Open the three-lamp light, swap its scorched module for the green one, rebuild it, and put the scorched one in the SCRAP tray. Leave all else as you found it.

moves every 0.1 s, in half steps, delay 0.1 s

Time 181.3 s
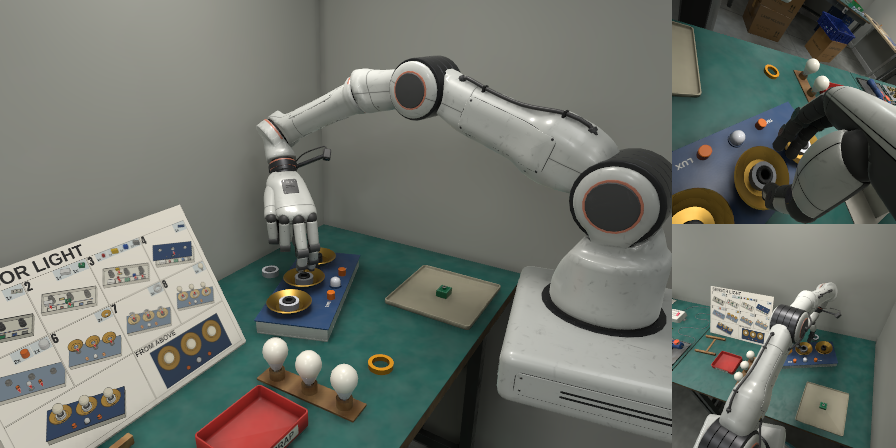C522 R479627512500600500527500404046t522533676i534600678m509600678r486557594l469556585e538528477

R503526499
R503520499
R503516499500500500500t500502500i500497500m500498500
Rt500504500i500495500m500496500
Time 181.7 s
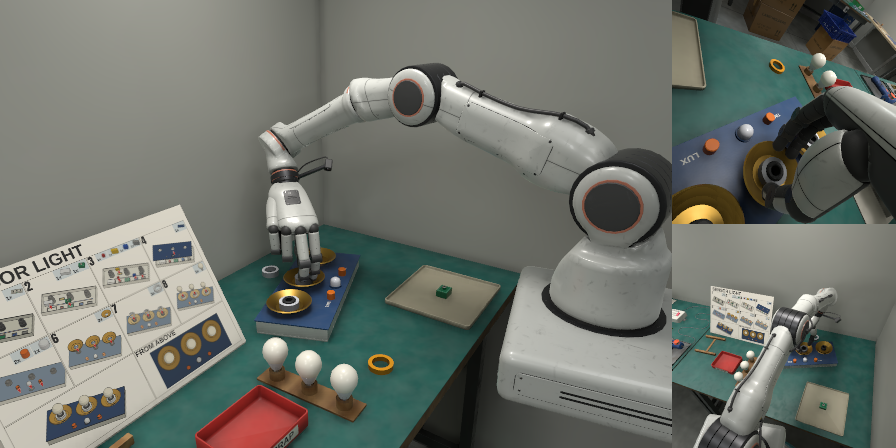C522 R480633512500600500527500404046t522533676i534600678m509600678r486557594l469556585e538531478

R501502498500502500500t500504500i500495500m500496500
R501502498t500504500i500495500m500496500
R503506499t500503500i500495500m500496500
Rt500503500i500495500m500496500
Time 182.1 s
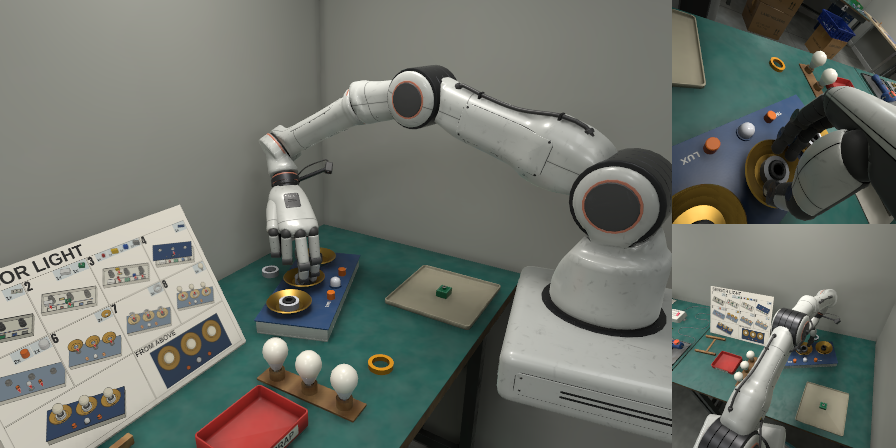C522 R480634512500600500526500403037t522537676i534594678m509596678r486557594l469556585e538532478

R500500500t500498500i500495500m500496500
R500500500500498500500t500503499i500498499m500499499r500500499l501500499
Rt500505499i499497499m500498499r500500497l501500497
Rt500506499i499498499m500499499r500500496l501500496
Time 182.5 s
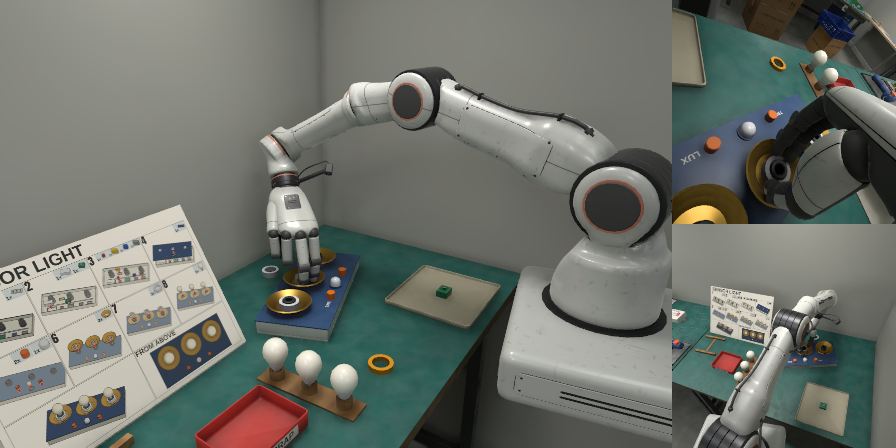C522 R480635512500600499526499404033t522538676i534591678m509593678r486557594l470556585e537533478

Rt500506499i499496499m500497499r500500496
R501500498502494501500r500501497l500501498
R500500500502458501500
R501500503500420500500l500501499
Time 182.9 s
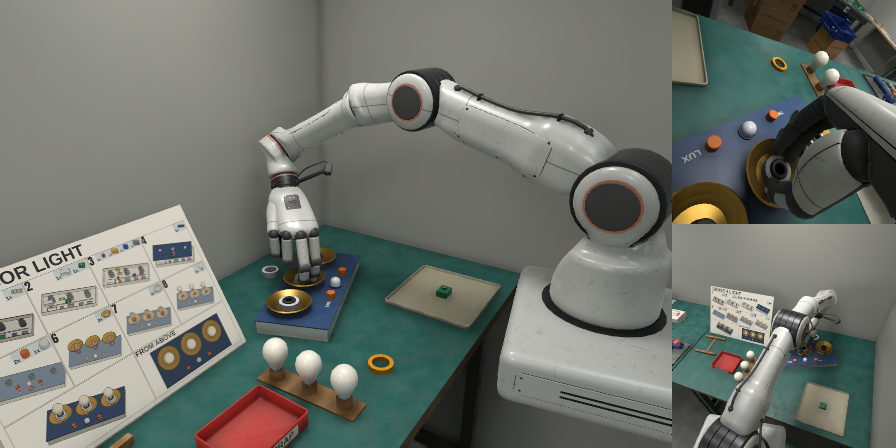C522 R480635512500600500528500404032t522539676i534591678m509593677r486557589l470556581e537533478

R500502500500404500500
R498502499503404499500
R498502499503402499500
R500502500503400499500t498503500
